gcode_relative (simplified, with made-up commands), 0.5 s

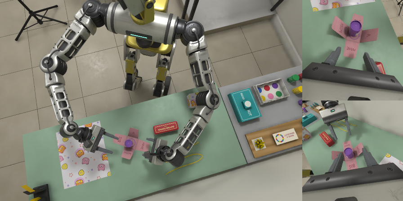R 598 -13 126, 12 82 -56, 99 -14 2, 58. L 573 147 66, 0 -58 -82, -100 0 0, 69. Base. Camera 524 159 940, -22 -6 -97, -24 97 0

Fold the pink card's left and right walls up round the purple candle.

T1 G91 G1 X-16.9 Y35.2 Z-34.9 A-13.9 B2.3 C4.7 S57.6
